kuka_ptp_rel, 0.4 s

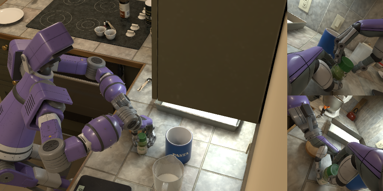R joints 85 109 -46 119 114 -57 -18, 394 -387 104, 1 -1 -100, 87 49 0, 32, tips 15 22 125, 21 68 126, 5 70 125, -12 61 121. L joints 104 -10 -89 81 -139 25 -73, 399 -389 51, -41 -80 -43, -89 46 -1, 36, tips 14 -19 124, 21 -70 126, 4 -71 125, -13 -69 121. Torso joints 362. Camera -63 -1474 1370, 30 69 -66, 91 -41 -2

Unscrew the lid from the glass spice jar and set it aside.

R: PTP_REL {A1 2.11, A2 -15.26, A3 3.92, A4 -17.50, A5 9.91, A6 -27.74, A7 -38.62}
R: GRIP(16.6)
L: PTP_REL {A1 3.67, A2 -0.11, A3 -3.36, A4 -1.93, A5 7.52, A6 -4.86, A7 -3.34}
L: GRIP(21.1)
L: SET_thumb({thumb_x 0.6, thumb_y 1.2, thumb_z 0.1})
